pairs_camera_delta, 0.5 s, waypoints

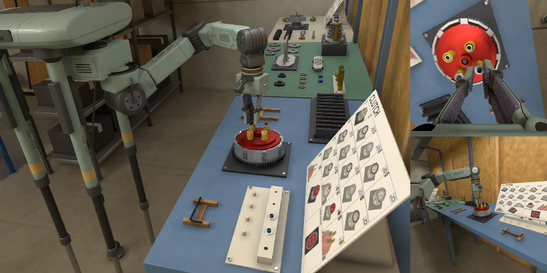R 153 -60 1049, 8 87 49, -75 -27 60, 15. Base. Camera 605, -8 -87 -49

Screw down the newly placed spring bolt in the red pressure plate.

position x=+0 y=+0 z=+2 rotation rx=-6.0 ry=-59.4 rz=-33.0 | base forward=+0 left=+0 turn_left=+0.0
